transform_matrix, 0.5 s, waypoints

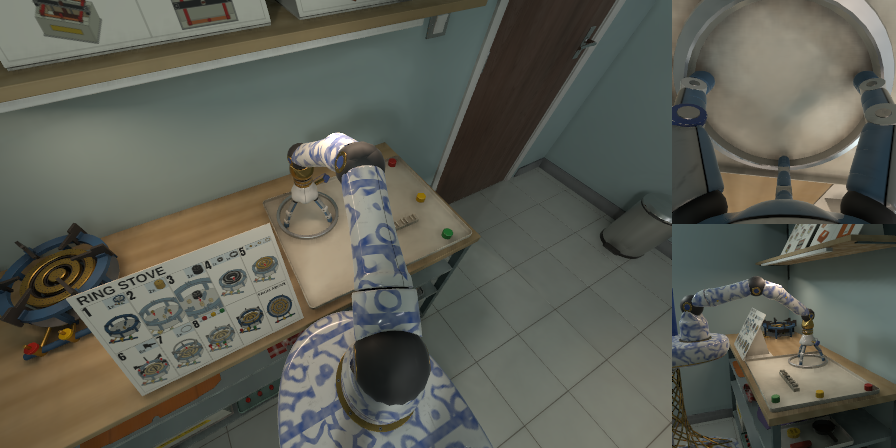R 643 -93 817, -1 0 -100, -95 31 1, 142, tips 0 -87 144, 75 43 144, -74 43 144. Base. Camera 7 117 1601, 55 -28 -79, -46 -89 0
matrix: -0.313 -0.950 -0.008 0.643 -0.950 0.313 0.004 -0.093 -0.001 0.009 -1.000 0.817; gripper: 0.142; thumb: 0.000 -0.087 0.144; index: 0.075 0.043 0.144; middle: -0.074 0.043 0.144
base: 0.000 0.000 0.000

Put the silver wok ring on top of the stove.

matrix: -0.313 -0.950 -0.007 0.643 -0.950 0.313 0.003 -0.093 -0.001 0.008 -1.000 0.814; index: 0.076 0.043 0.144; middle: -0.074 0.043 0.145
